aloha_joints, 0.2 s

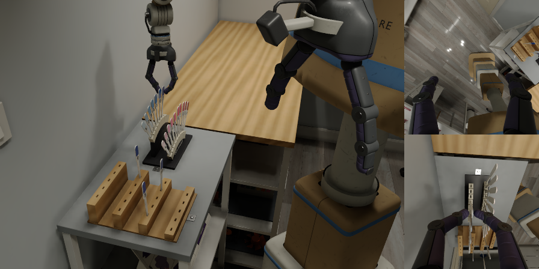R joints 87 93 -122 85 -53 9 -52, 203 -608 198, 5 11 -99, -71 70 4, 8, tips 0 -13 145, 0 12 146. L joints 134 18 -108 96 -83 41 -106, 369 177 536, 0 0 -100, 0 -100 0, 126, tips 0 75 146, 0 -74 147. Torso joints 723. Base. Camera 672 441 770, -43 -72 -54, -87 50 2
[2.346, 0.317, -1.889, 1.678, -1.454, 0.720, -1.858, 1.00, 0.000, 0.075, 0.146, 0.000, -0.074, 0.147, 1.527, 1.625, -2.131, 1.485, -0.926, 0.160, -0.906, 0.07, 0.000, -0.013, 0.145, 0.000, 0.012, 0.146, 0.723, 0.000, 0.000, 0.000]

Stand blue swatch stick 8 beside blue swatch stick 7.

[2.347, 0.318, -1.888, 1.680, -1.454, 0.720, -1.857, 1.00, 0.000, 0.075, 0.146, 0.000, -0.074, 0.147, 1.529, 1.629, -2.127, 1.488, -0.932, 0.158, -0.908, 0.11, 0.000, -0.016, 0.146, 0.000, 0.016, 0.147, 0.723, 0.000, 0.000, 0.000]
